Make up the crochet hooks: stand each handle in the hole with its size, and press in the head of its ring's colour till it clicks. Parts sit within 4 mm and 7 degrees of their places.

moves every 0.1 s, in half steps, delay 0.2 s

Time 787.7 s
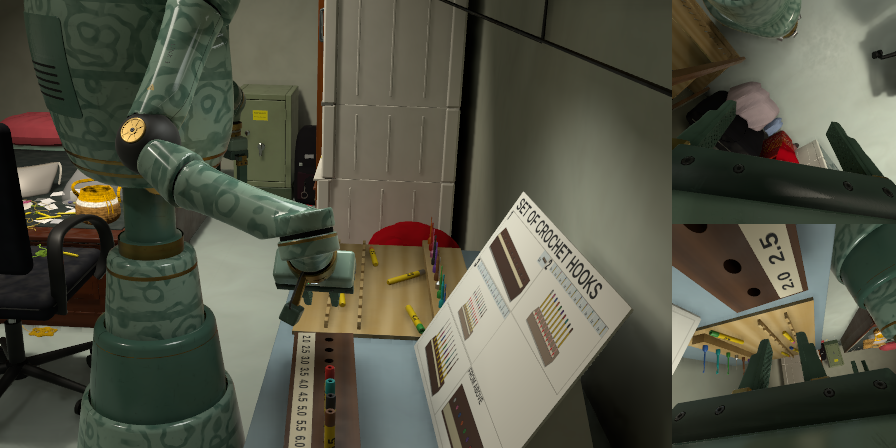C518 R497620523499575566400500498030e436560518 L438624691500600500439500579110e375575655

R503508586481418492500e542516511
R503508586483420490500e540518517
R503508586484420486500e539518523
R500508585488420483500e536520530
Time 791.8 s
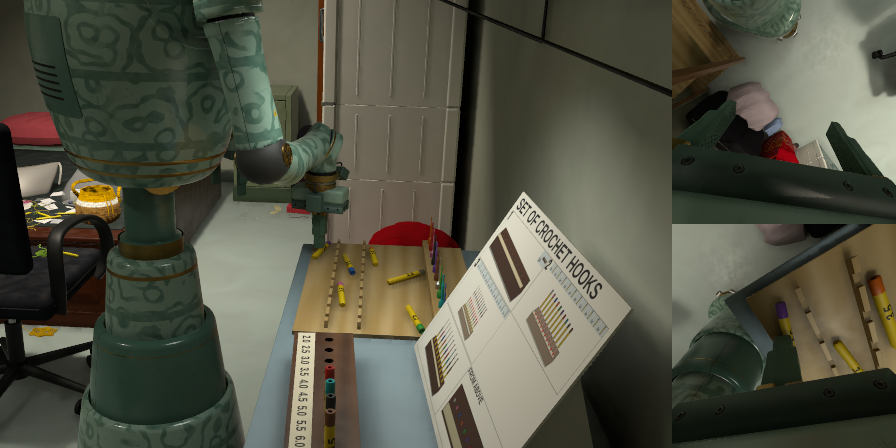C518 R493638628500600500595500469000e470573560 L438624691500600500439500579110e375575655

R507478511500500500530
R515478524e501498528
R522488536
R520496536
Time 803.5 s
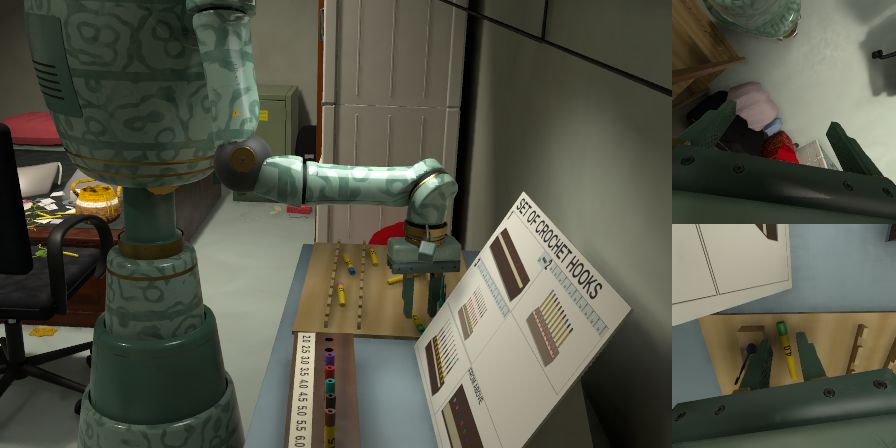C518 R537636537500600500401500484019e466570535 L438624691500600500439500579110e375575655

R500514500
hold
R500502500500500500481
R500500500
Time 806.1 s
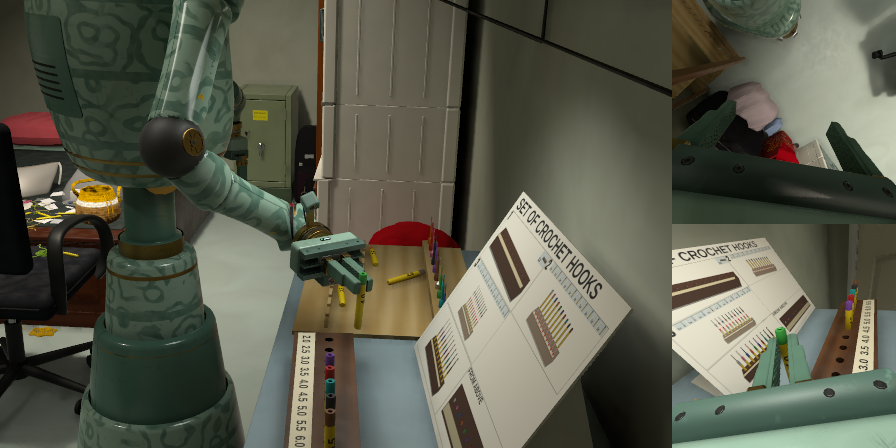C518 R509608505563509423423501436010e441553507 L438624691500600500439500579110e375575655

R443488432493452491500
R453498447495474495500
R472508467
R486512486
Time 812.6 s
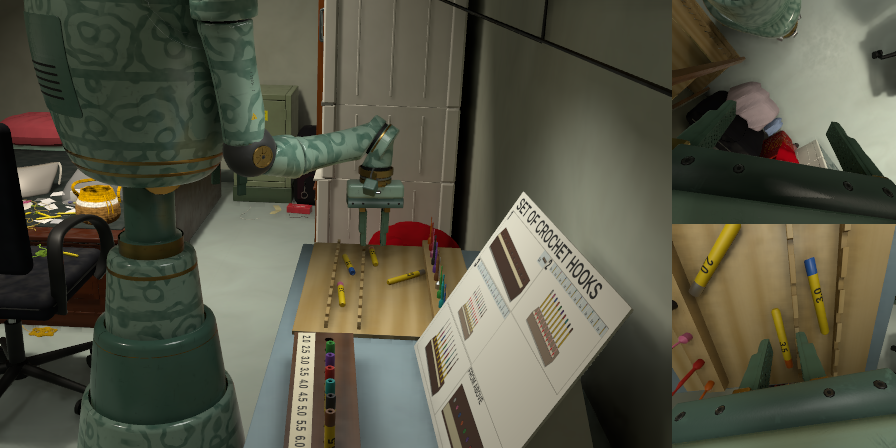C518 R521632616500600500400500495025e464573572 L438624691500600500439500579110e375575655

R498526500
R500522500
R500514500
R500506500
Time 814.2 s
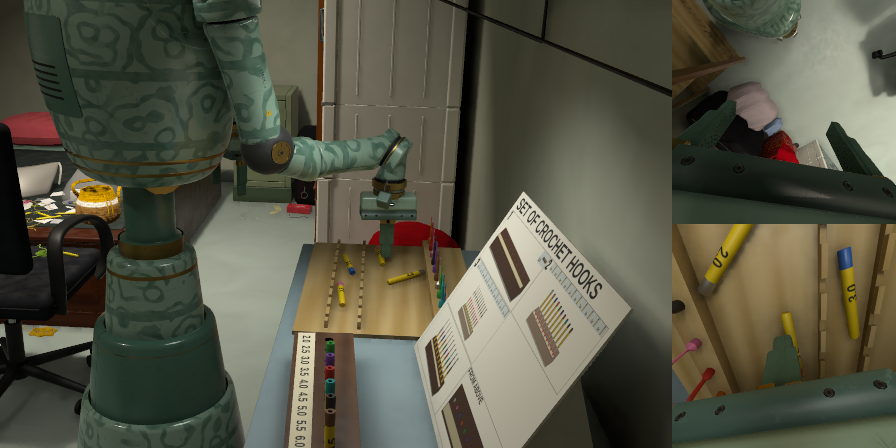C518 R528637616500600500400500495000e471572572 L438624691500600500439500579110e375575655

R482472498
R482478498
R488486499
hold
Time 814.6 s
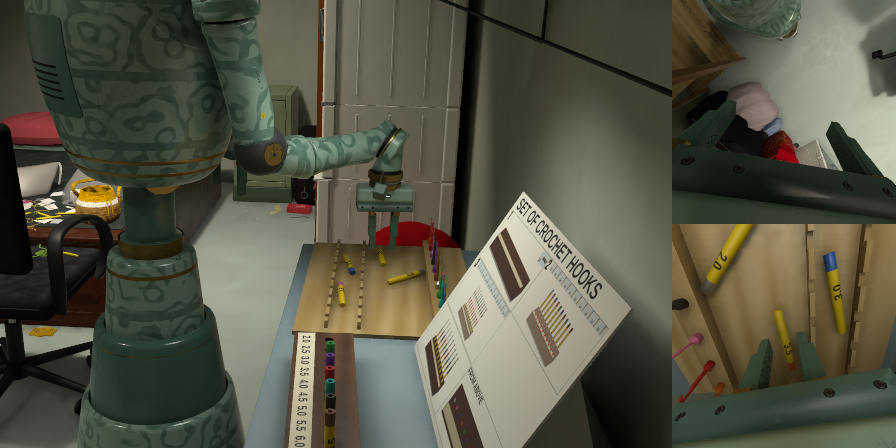C518 R525632616500600500400500495030e467573572 L438624691500600500439500579110e375575655

hold
hold
R501502508488500499500
R502504516474500499500
R503506528451500498500
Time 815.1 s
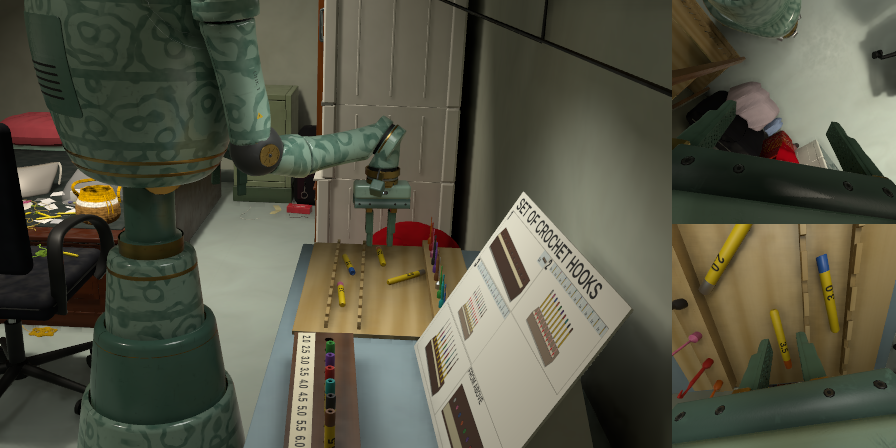C518 R525632616500600499400500495030e467573574 L438624691500600500439500579110e375575655

R506506532437500496500
R505500528449500496500
R504498516471500497500
R501498506490500499500
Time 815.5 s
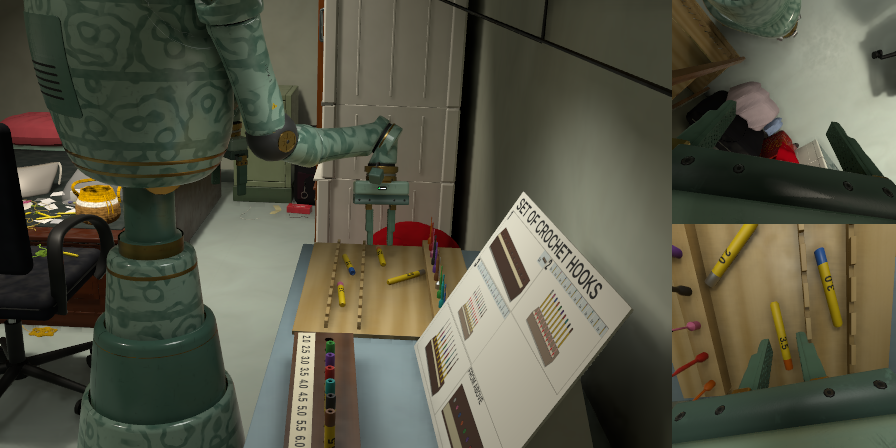C518 R526633621502594465400500495030e477565591 L438624691500600500439500579110e375575655

hold
hold
hold
R498516498500500500493
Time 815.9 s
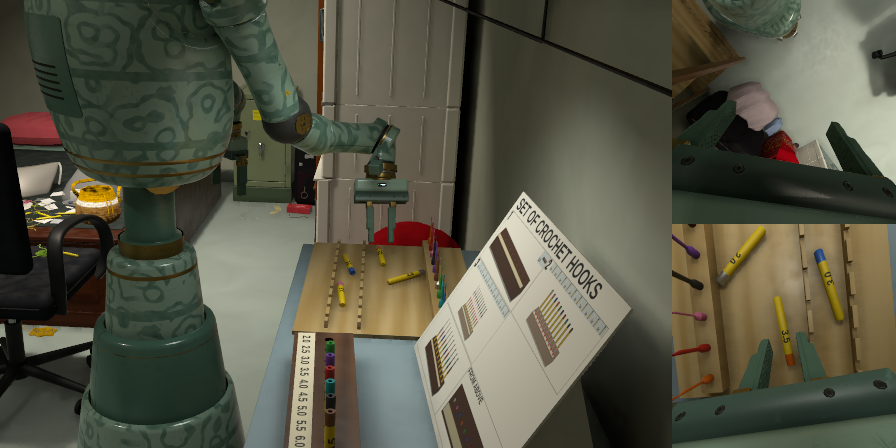C518 R526633623502591458400500495030e478563594 L438624691500600500439500579110e375575655

R498530498
R500532498500498500500
R500524500
R498514502
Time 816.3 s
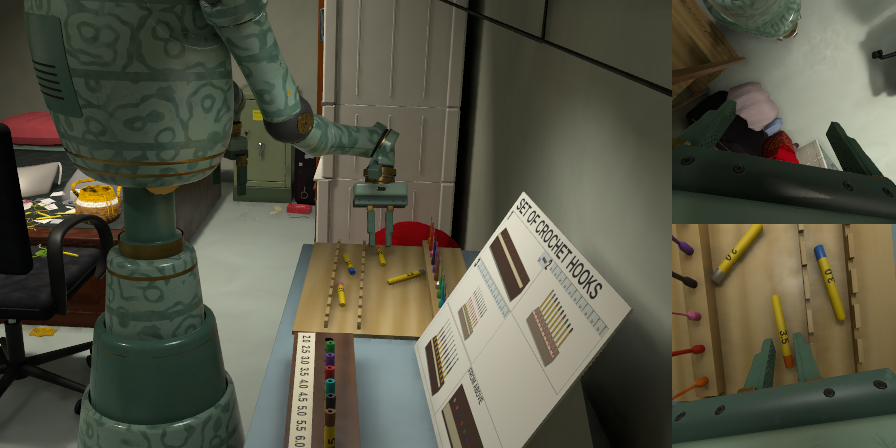C518 R526637622502591458400500495023e480562594 L438624691500600500439500579110e375575655

hold
R500500500
R500500500500500500477
hold
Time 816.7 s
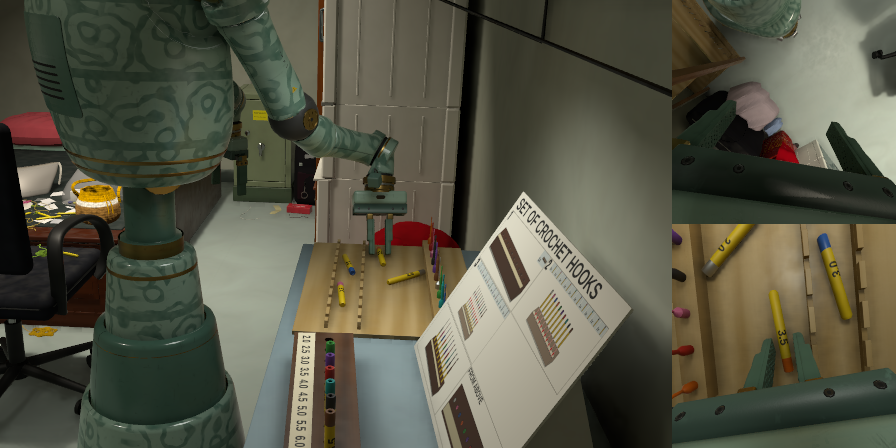C518 R526639623503591458400500494023e481562595 L438624691500600500439500579110e375575655

hold
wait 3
R498490498
R497478490
R494464468502494500500
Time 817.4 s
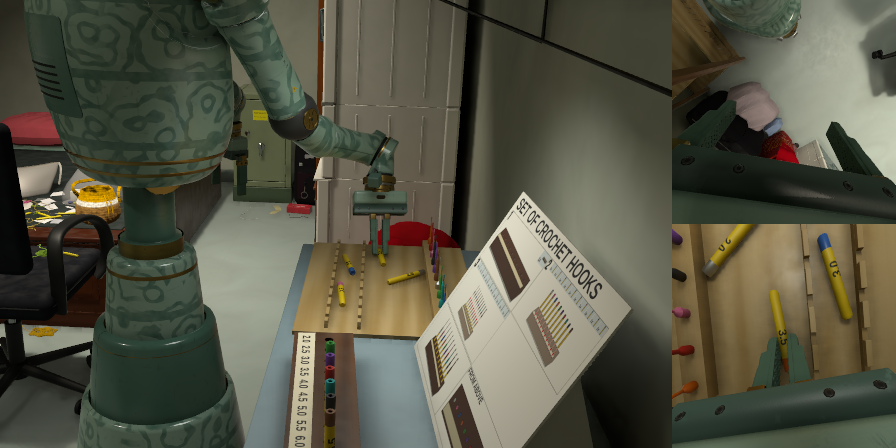C518 R526639622502591458400500494010e481562594 L438624691500600500439500579110e375575655

R491454441504486500500
R484458405508468501500
R480466384513450504500e432548359
R479476380517434506500
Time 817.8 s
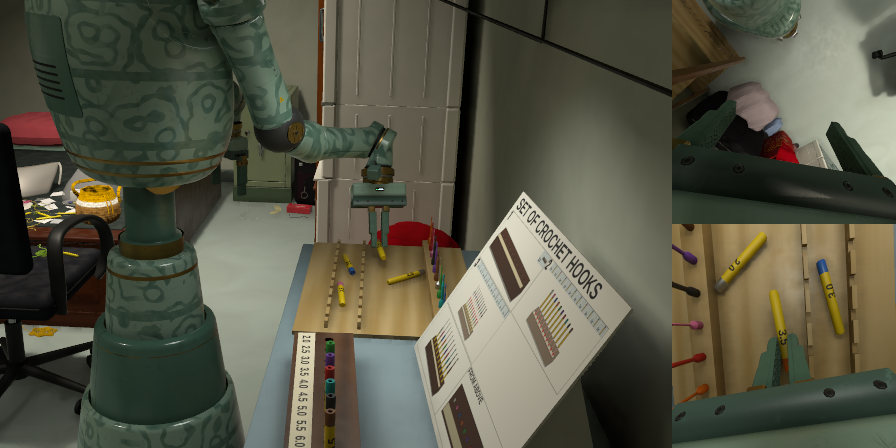C518 R524631615505592461401500487010e469570582 L438624691500600500439500579110e375575655

R480480390517426510500
R482484401518422512500
R483486409516420516500
R481486414514418518500
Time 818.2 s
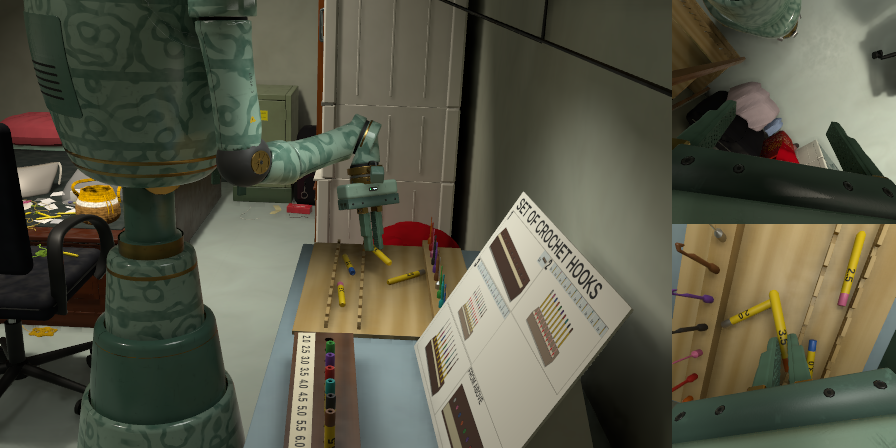C518 R520626591515596478417500444010e462573547 L438624691500600500439500579110e375575655

R483484411513418521500
R483484411511420523500
R483486409509422525500e531416389
R482486405506422530500e533416411
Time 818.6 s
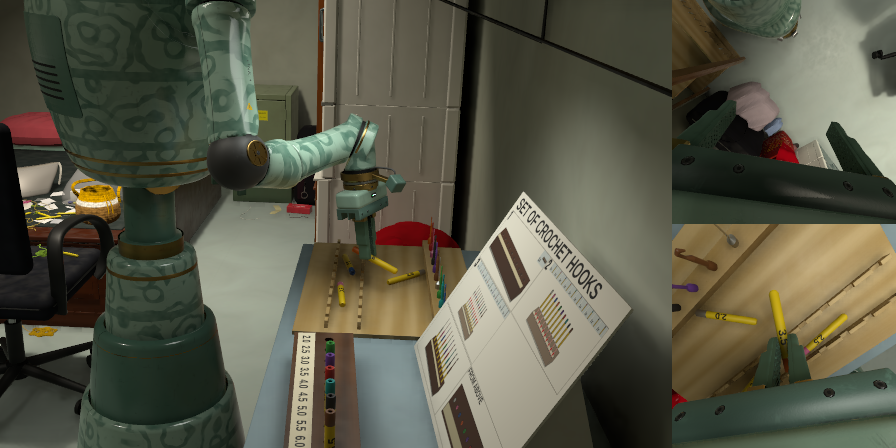C518 R517623573510599495462500408010e467560516 L438624691500600500439500579110e375575655

R482484401500424534500e542418430
R483482395495430541500e552424449
R482480389488434548500e560432466
R480480386480440553500e569442486
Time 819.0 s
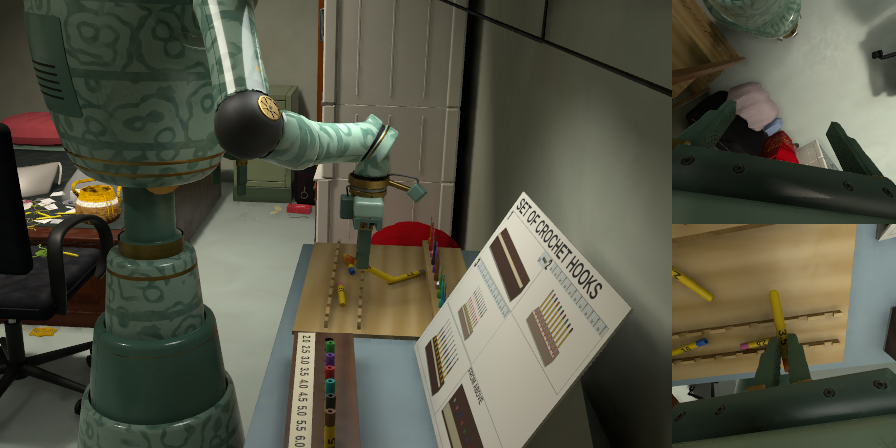C518 R513620554490599498516500401010e475544501 L438624691500600500439500579110e375575655

R480480384473446556500e573452501
R479480380465448557500e566468514
R479478378458450553500e553484520
R479478374453450548500e537496520
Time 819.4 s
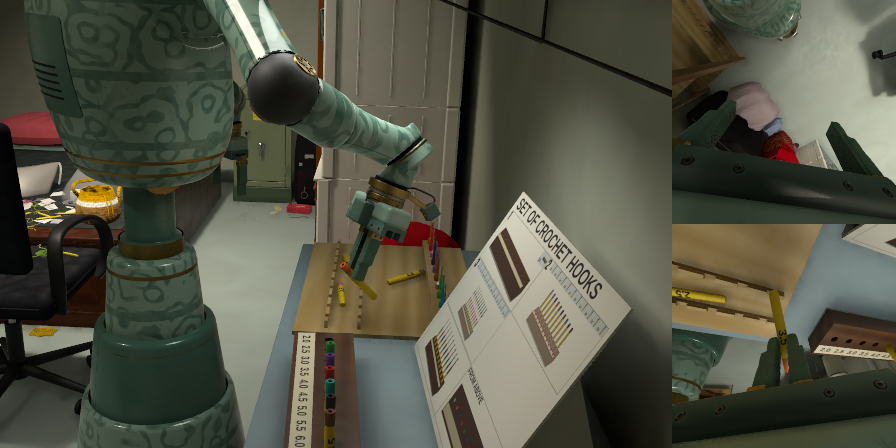C518 R509616530459587474555500416010e488534500 L438624691500600500439500579110e375575655

R480476369453450542500e522502513
R480478365456458534500e502498500
R478482368463468525500
R480494390476478515500
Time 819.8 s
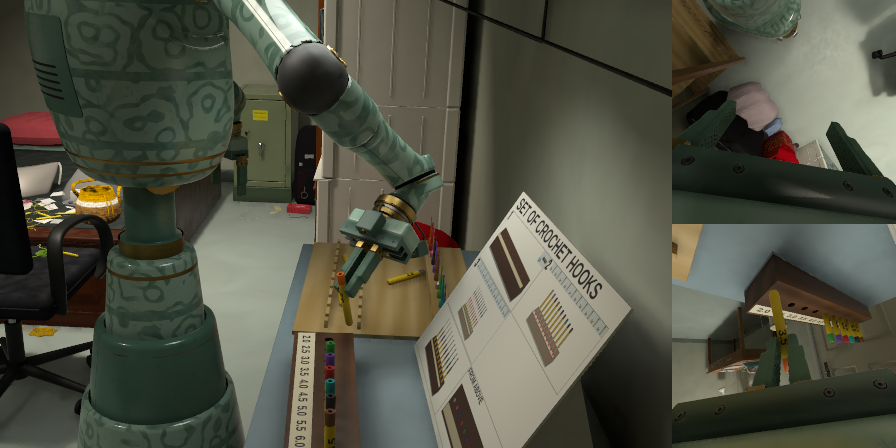C518 R504612504450557435580501440010e492533502 L438624691500600500439500579110e375575655

R486506417487488506500
R492514453494494501500
R498514480
R500508496
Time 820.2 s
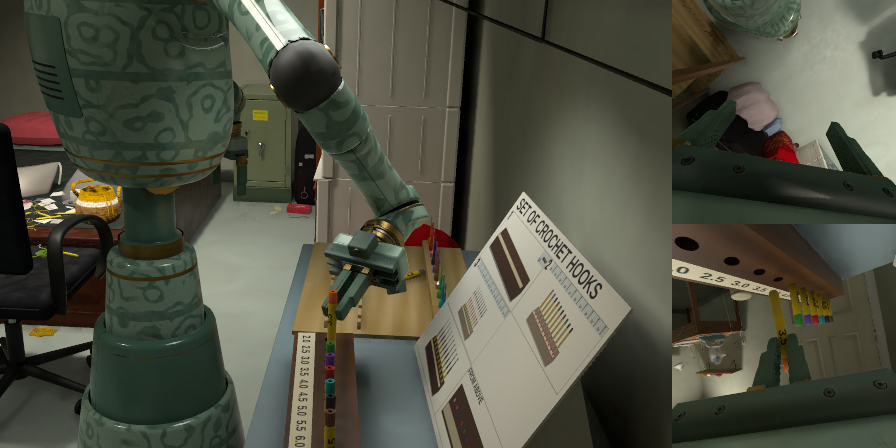C518 R501611484455542421587501450010e489532500 L438624691500600500439500579110e375575655

hold
hold
R500506500
R500512498
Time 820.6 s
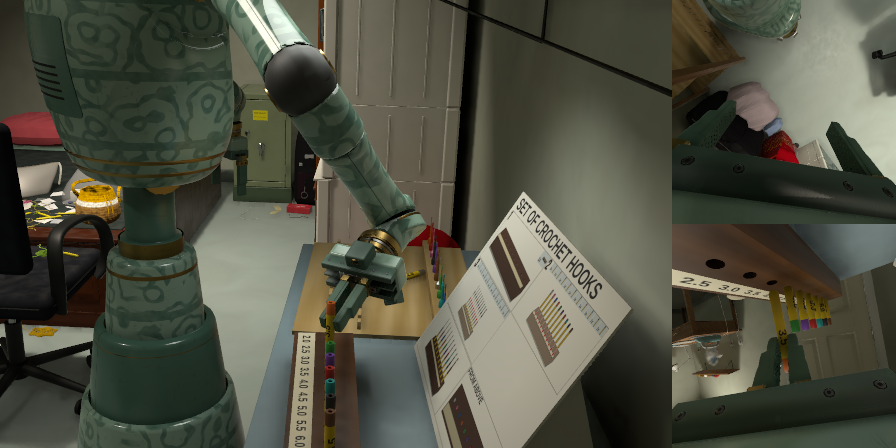C518 R501613483456541421587500451010e489533500 L438624691500600500439500579110e375575655

R500520500
R500526500
R500534502
R500538500
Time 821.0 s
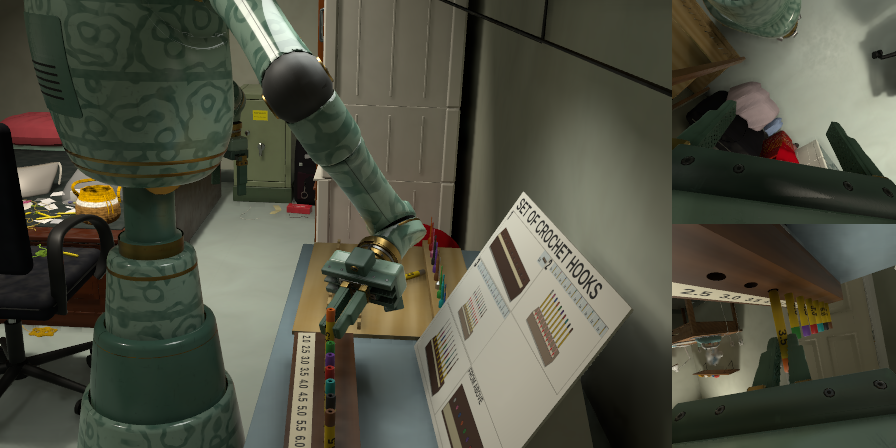C518 R500617482455541421587501451010e487537502 L438624691500600500439500579110e375575655

R500532500
R500522500
R500510502
hold
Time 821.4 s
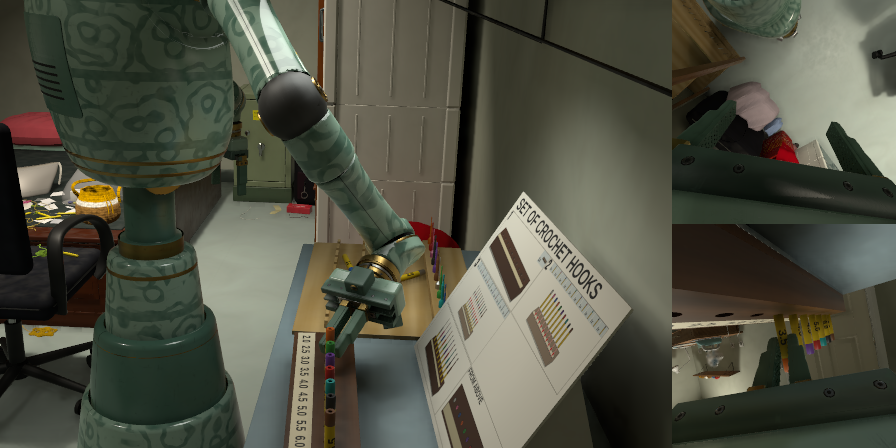C518 R501623482455541421587500451010e486544506 L438624691500600500439500579110e375575655

R500502500
hold
R500502500500500498514
hold
R500500500
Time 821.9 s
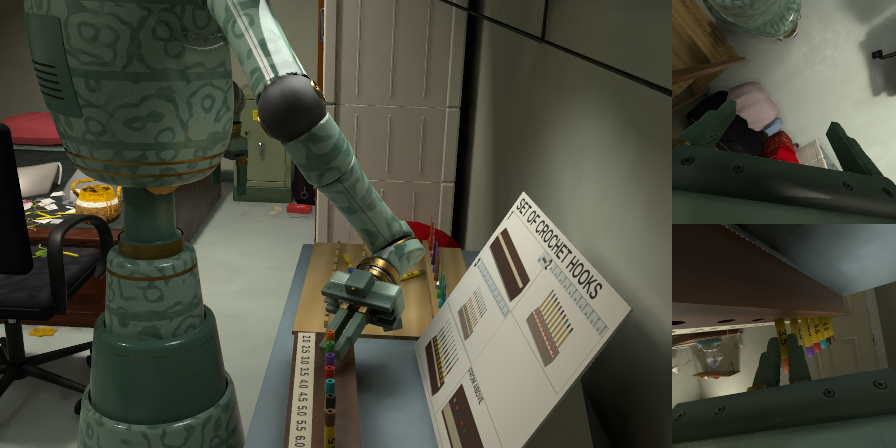C518 R501623483455541420587500451010e486544506 L438624691500600500439500579110e375575655

hold
R500496502
R504494514
R510492533502500500500
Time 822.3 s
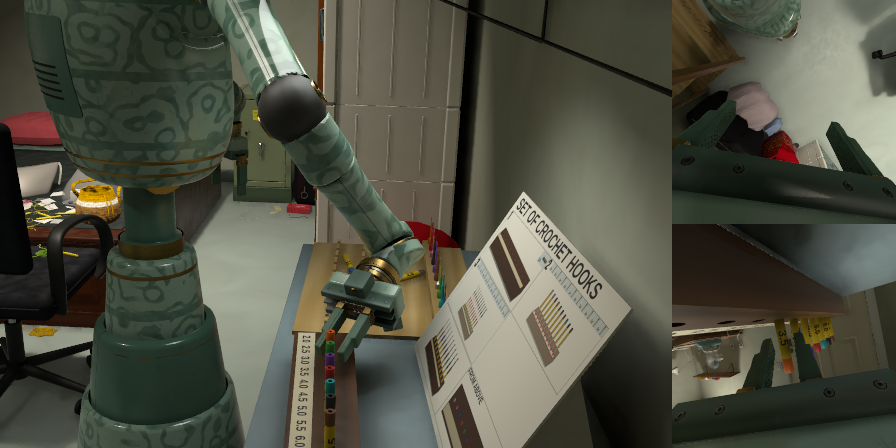C518 R501624483456541420587500451024e486544506 L438624691500600500439500579110e375575655

R513494573506504497500
R516498611511506495500
R513504637524512485500
R510510648536520478506e503510512
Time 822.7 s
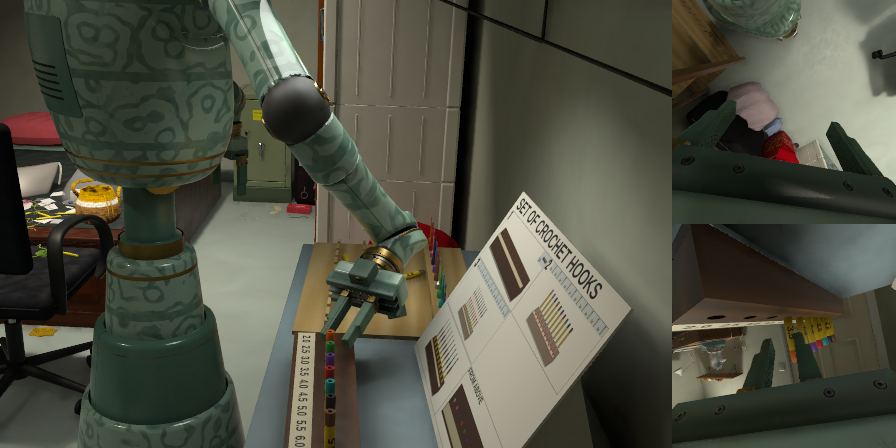C518 R503623497455545423586500450024e488545509 L438624691500600500439500579110e375575655

R509514654544526468500e491510505
R507516654548532464500e482514502
R506514650544546462500e480518504
R507514640534560466500e479524513
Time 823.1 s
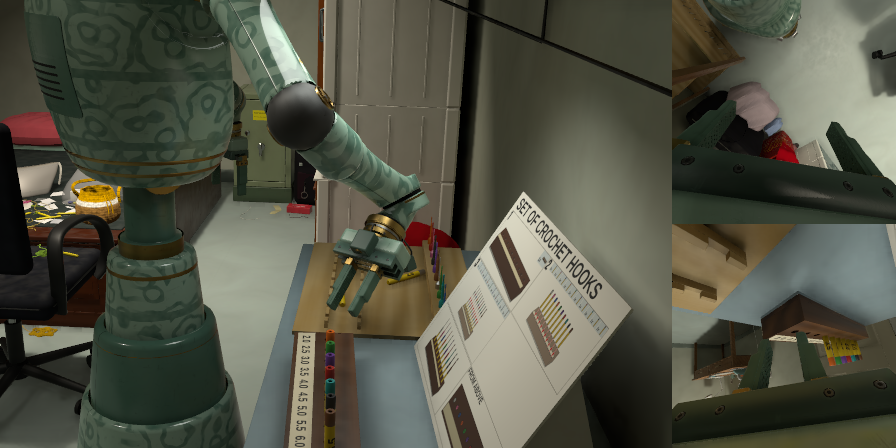C518 R505625528457574448577499436030e487548510 L438624691500600500439500579110e375575655

R507512620521574473500e482526518
R506510600512584480500e482524518
R504508582504588487500e482520514
R505506572503588494500e479518511
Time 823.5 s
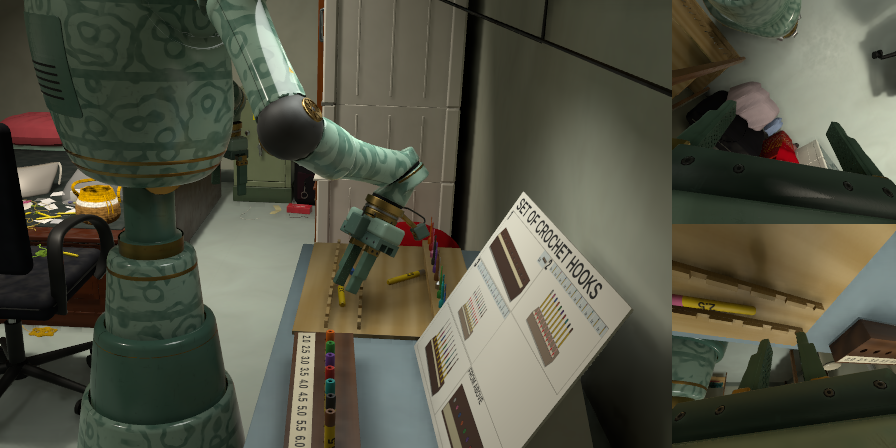C518 R507628553457589482537499407030e484553514 L438624691500600500439500579110e375575655

R504506566501588496500e475518507
R502506564500588496500e468520506
R502506564500586496500e461520507
R504506564500586496500e455522510
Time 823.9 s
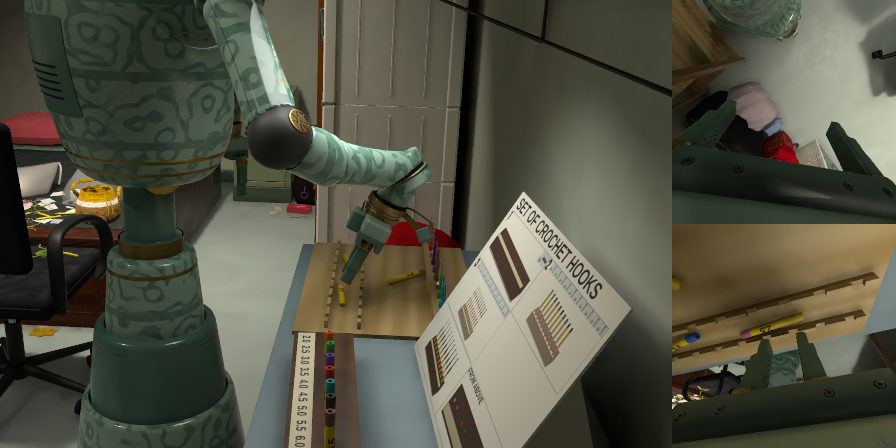C518 R507629568459591510475500403030e479557516 L438624691500600500439500579110e375575655

R504506566498588496500e449526514
R505506570498588496500e444530523
R504508578498586498500e442534539
R505508588498582498500e444538555
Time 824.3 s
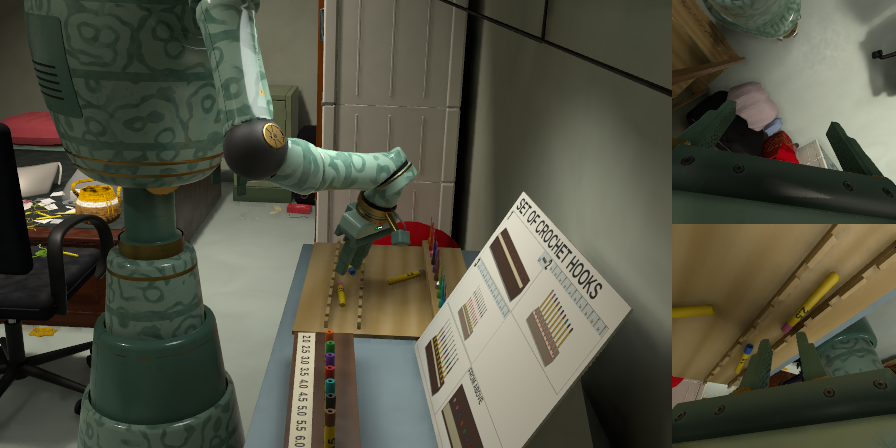C518 R508631581475592531423500437030e469562519 L438624691500600500439500579110e375575655

R505508592498566498500e458538568
R504506586498546498500e474534568
R503504560498526500500
R502502534500512500500
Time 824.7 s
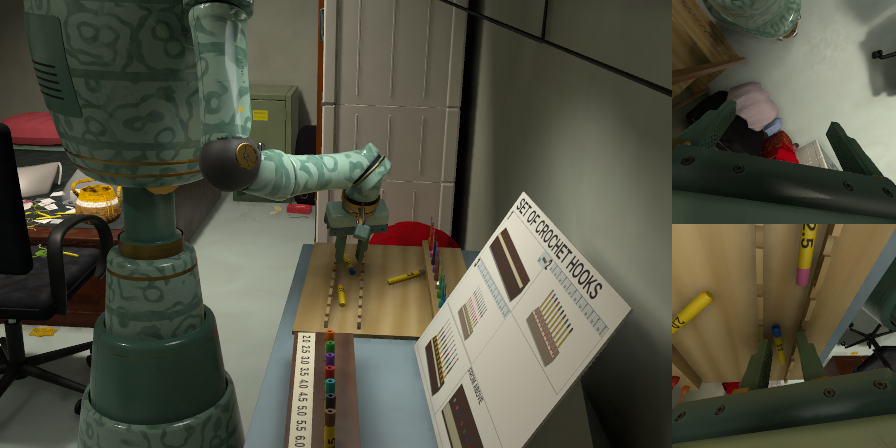C518 R509633600492593537402500479030e460569532 L438624691500600500439500579110e375575655

hold
R499500504
hold
hold
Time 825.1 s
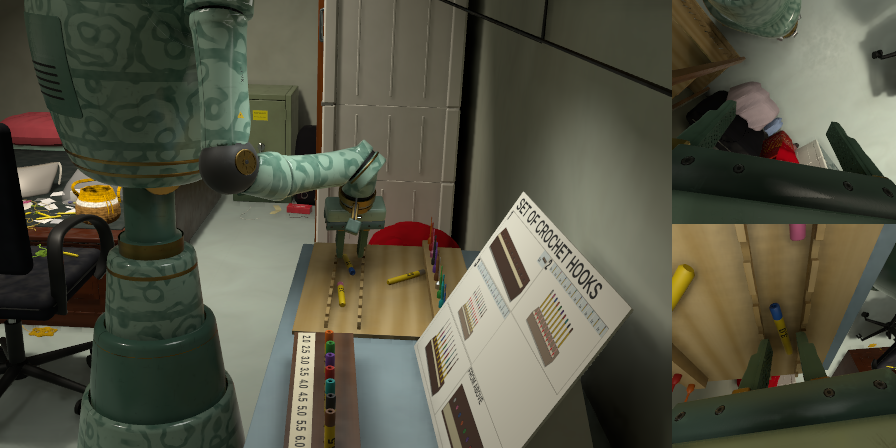C518 R509633604494593537401500485030e460571535 L438624691500600500439500579110e375575655

R500508502500500500487
R500516504
R500524504
R500528500
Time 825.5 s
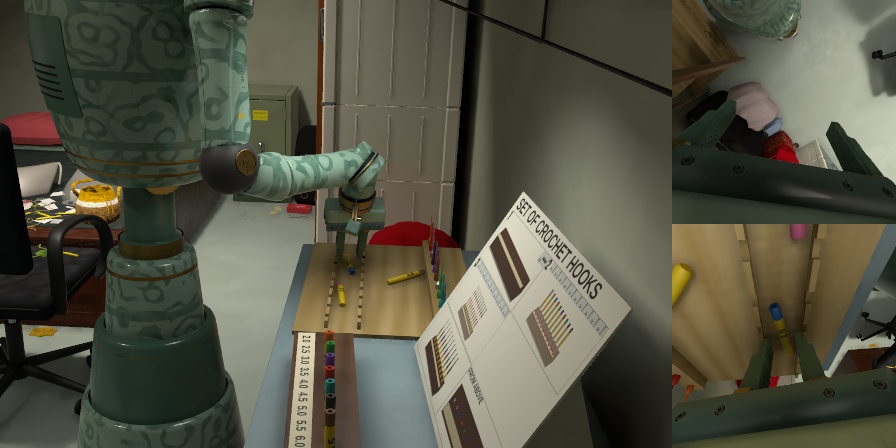C518 R509635605494593537401500484017e460571536 L438624691500600500439500579110e375575655

R500522500
R500514500
R500506500
hold
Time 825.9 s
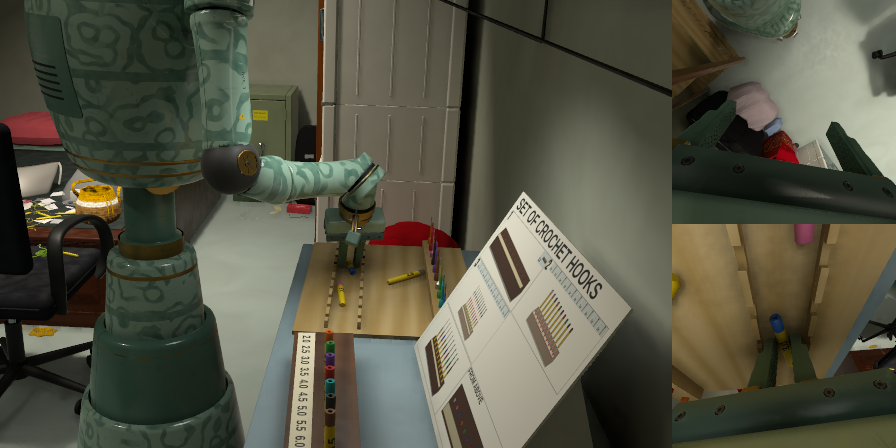C518 R510639605494593537401500484017e460571537 L438624691500600500439500579110e375575655

R500500500
R500500500500500500483
hold
hold
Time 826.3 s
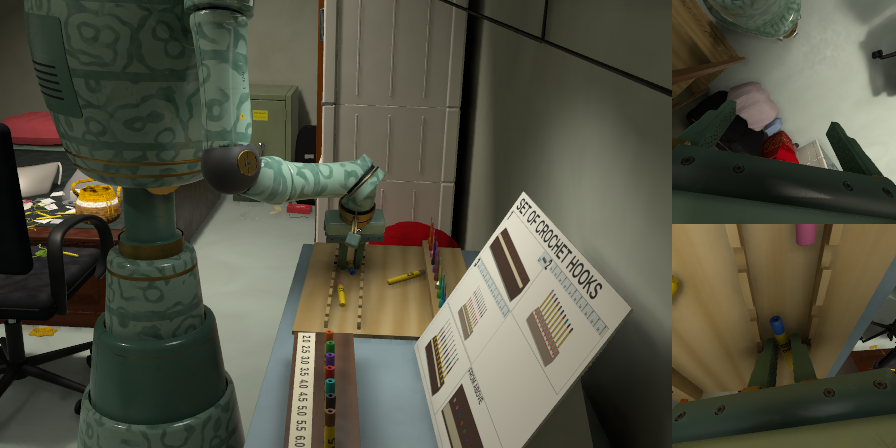C518 R510639605494593537401500484010e460571537 L438624691500600500439500579110e375575655

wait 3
R500492498
R499480492
R499464472496498499500
R497454446490496499500e493484459
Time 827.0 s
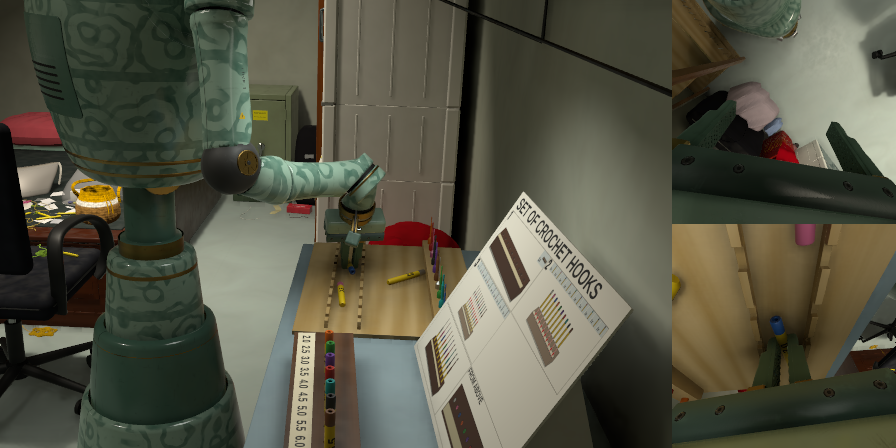C518 R510638604494593537401500485010e460571536 L438624691500600500439500579110e375575655

R495456408475494495500e493478444
R491462380459490493500e498472438
R491468362440486487500e503472443
R491472358428482485500e505474455
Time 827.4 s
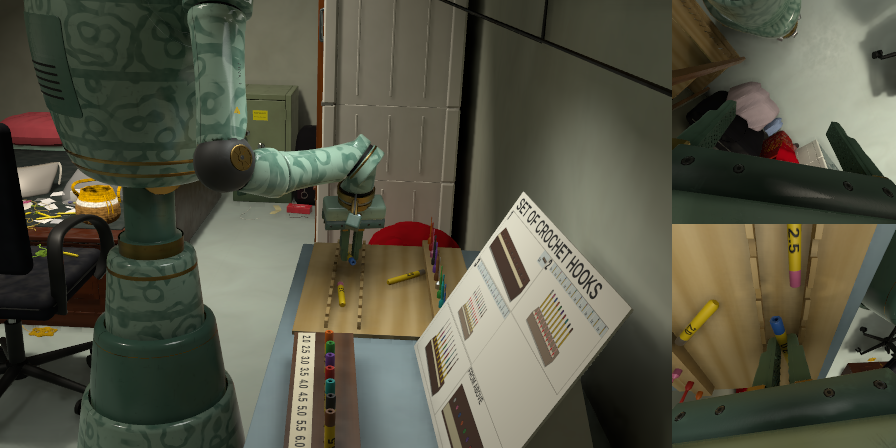C518 R509629587497598522402501480010e459567525 L438624691500600500439500579110e375575655

R492474356423482481500e495478462
R492472356423482477500e486478465
R492472354424482473500e479476462
R492472354424482471500e479472458
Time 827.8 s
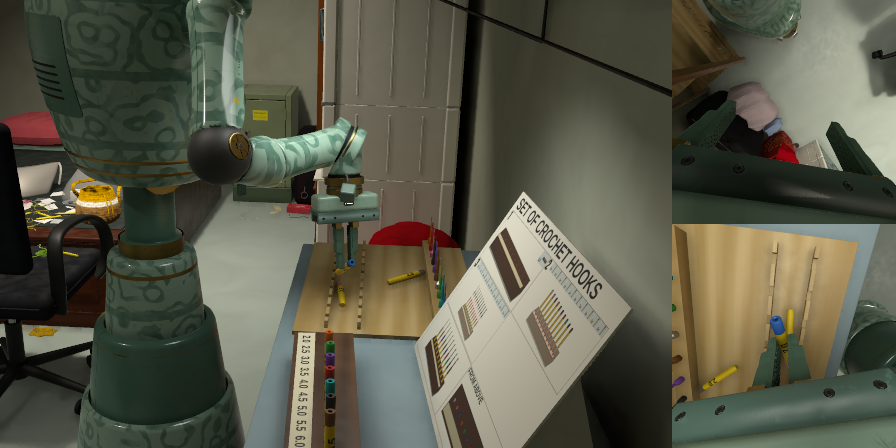C518 R507623558510595472405500468010e458561516 L438624691500600500439500579110e375575655

R490472354426482471500
R491472358428482469500
R491472362438484469500
R492474370448486474500
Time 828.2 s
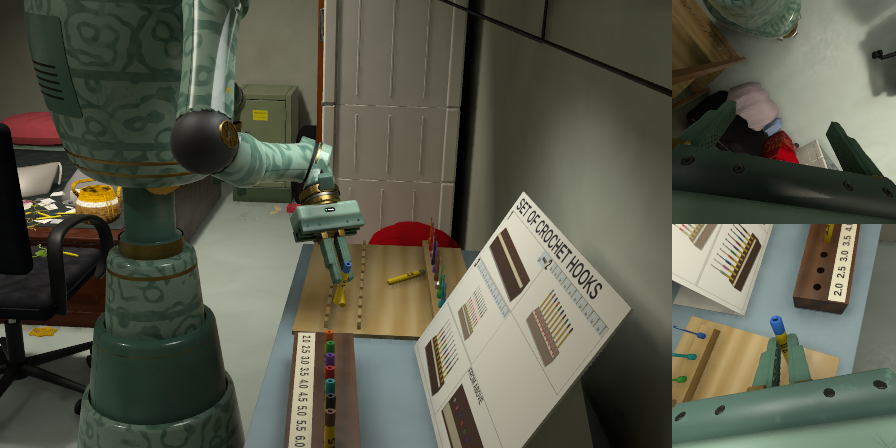C518 R505617529534565432410500456010e454554507 L438624691500600500439500579110e375575655

R493478392466492482500
R494484418481496490500
R496490450e511468474
R499494472
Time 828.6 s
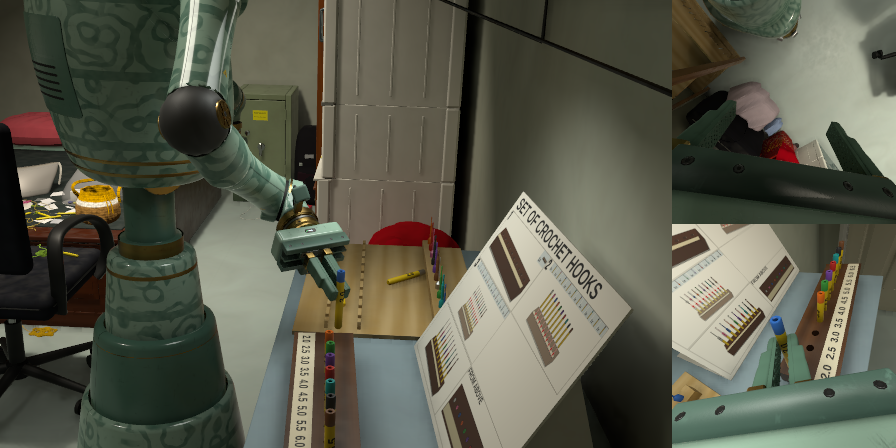C518 R504613506546540421414500449010e454545499 L438624691500600500439500579110e375575655

R499498490498500500500
R500498496
hold
hold
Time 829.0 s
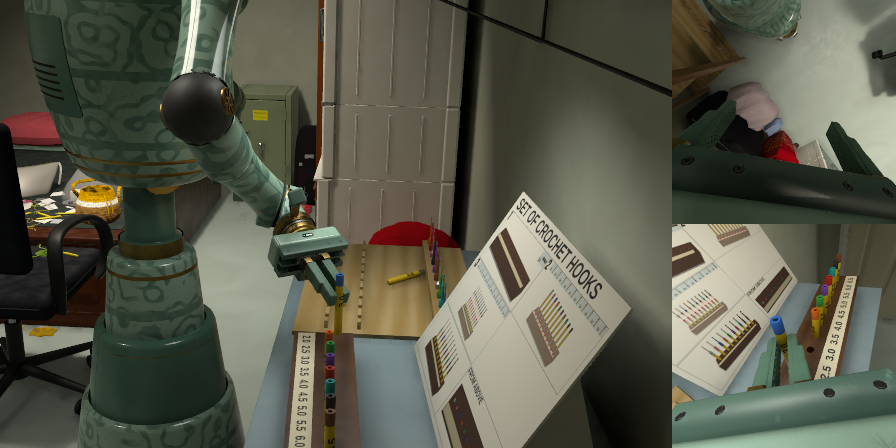C518 R504612502547538421414500449010e455543497 L438624691500600500439500579110e375575655

R494500481
R489502459
R487502447
R488502449
R490510465
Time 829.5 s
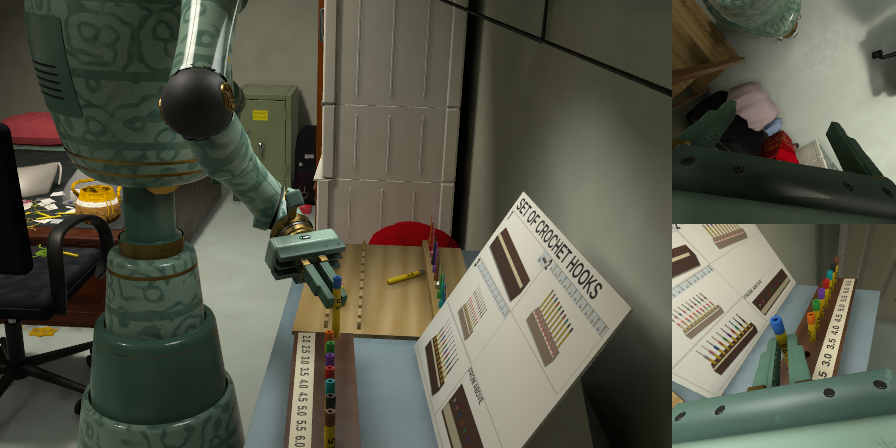C518 R502612497547539421414500449010e456539494 L438624691500600500439500579110e375575655

R496520482
R500526496
R498530500
R498536500
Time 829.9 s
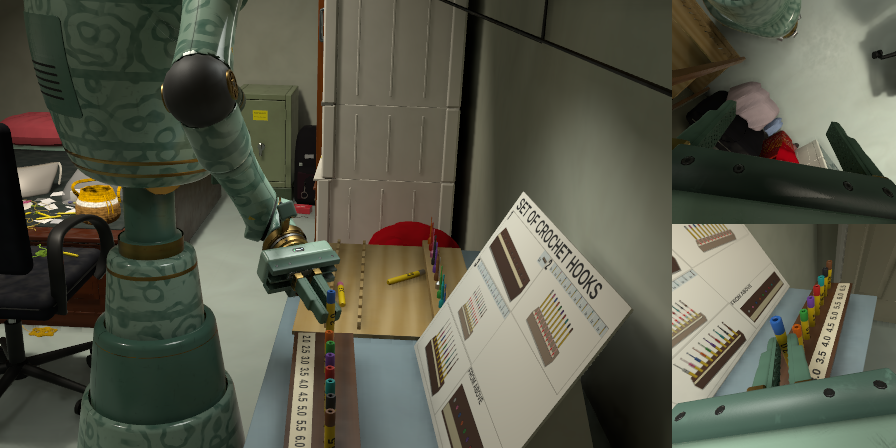C518 R501615491547538421414500449010e457538494 L438624691500600500439500579110e375575655

R498540500
R500534502
R500524502
hold
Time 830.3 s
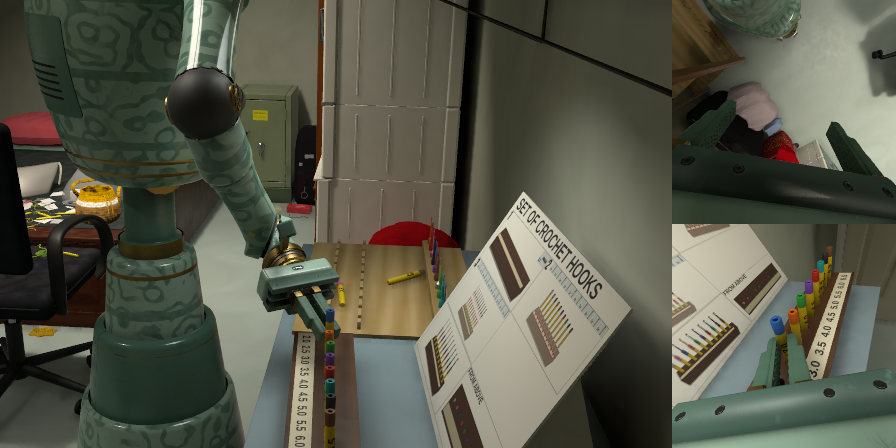C518 R501623491547538420414500449010e458543497 L438624691500600500439500579110e375575655

hold
R500500500
hold
R500500500500500500514
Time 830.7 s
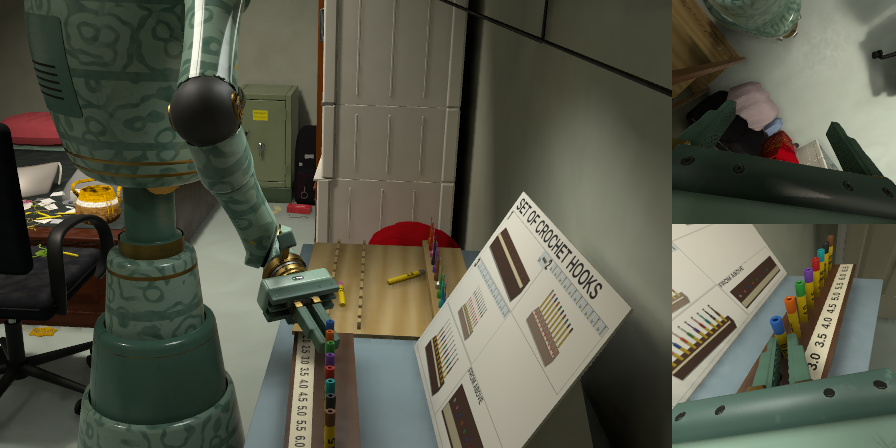C518 R501625491547539421414500449010e458544498 L438624691500600500439500579110e375575655

hold
R500498500
hold
R498498502
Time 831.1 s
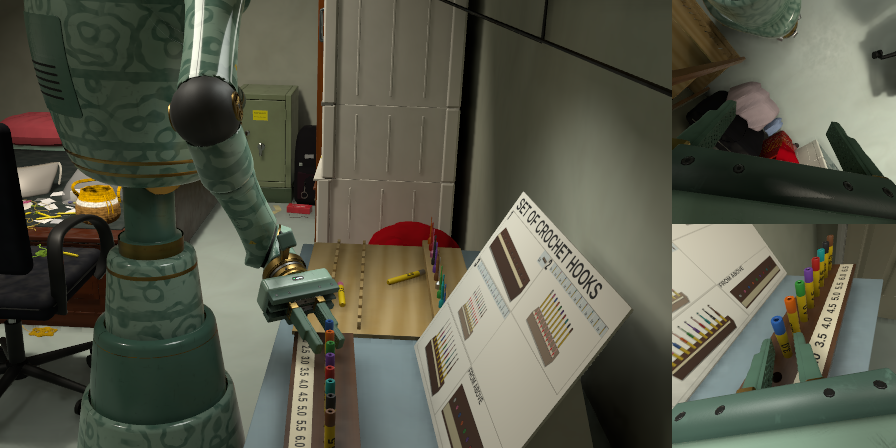C518 R501625491547539421414500449024e458544498 L438624691500600500439500579110e375575655

R495496511
R493492525
R493494557502506500500
R495498589504514501500e475550543
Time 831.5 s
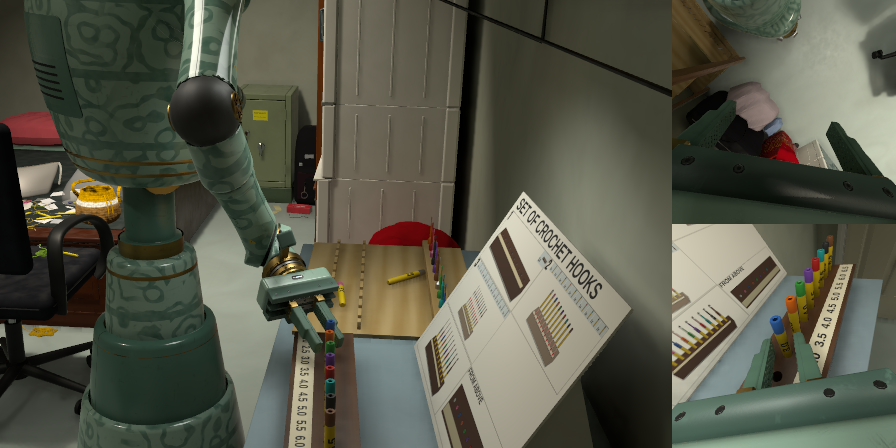C518 R500625492547539421414500449024e457544498 L438624691500600500439500579110e375575655

R502504613508528503500
R509510622513540504506
R511514626523548507500
R509514624533546510500
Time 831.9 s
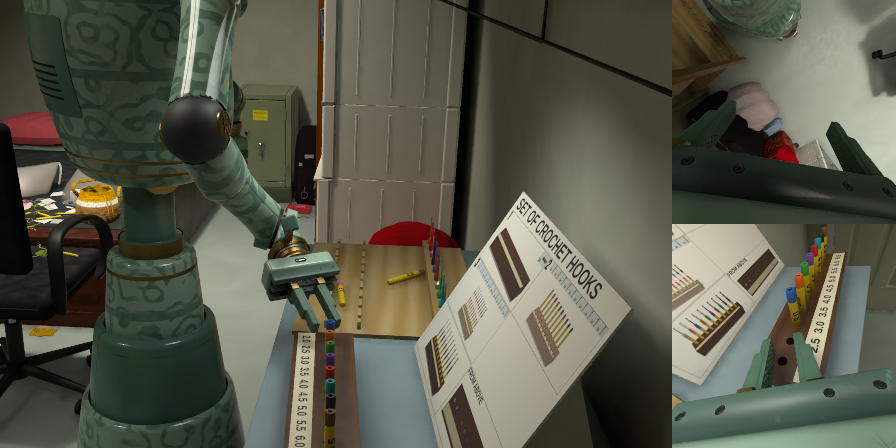C518 R500625511534543417408500462024e450558512 L438624691500600500439500579110e375575655

R507514610552534510500
R507512594567520508500e500508514
R508510580575510505500e505486471
R507510574577506505500e506476451
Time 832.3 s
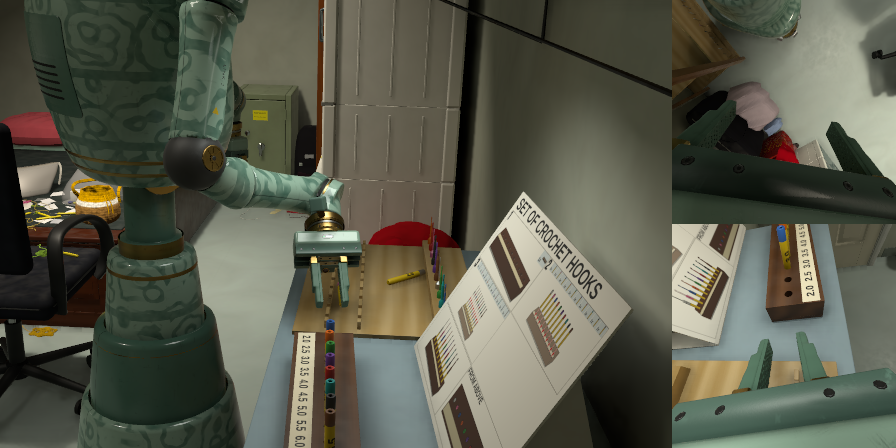C518 R502628536507568427401500490030e448568528 L438624691500600500439500579110e375575655

R505510576579504504500
R506508578577504505500
R506508578561502503500
R507508572543502503500
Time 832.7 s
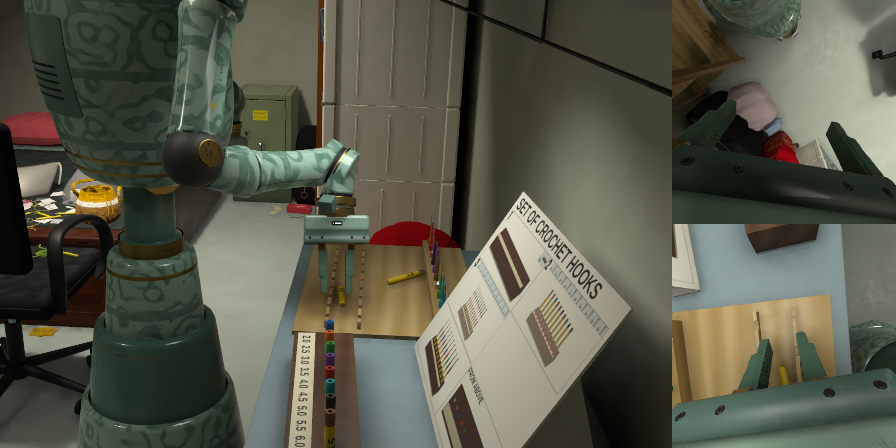C518 R503630552502596473400500495030e449563519 L438624691500600500439500579110e375575655

R504506552524502501500
R501504528512500501500
R499502510
hold
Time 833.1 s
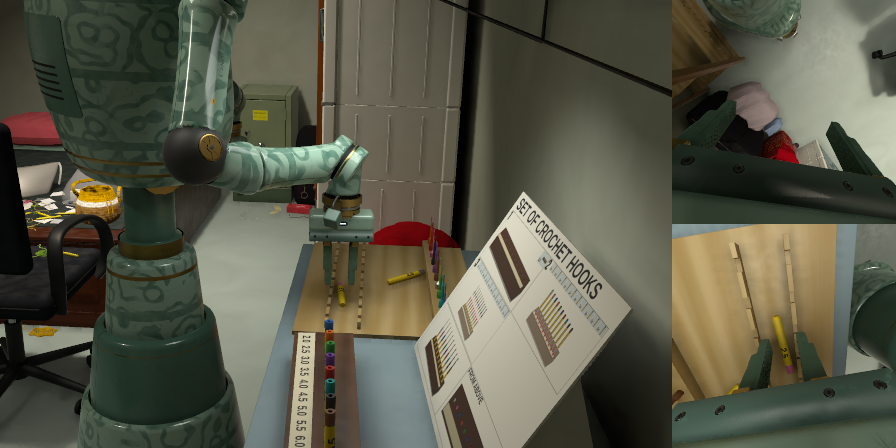C518 R504631565500600499400500496030e450563519 L438624691500600500439500579110e375575655

hold
hold
R500508500500500500470
R500516502
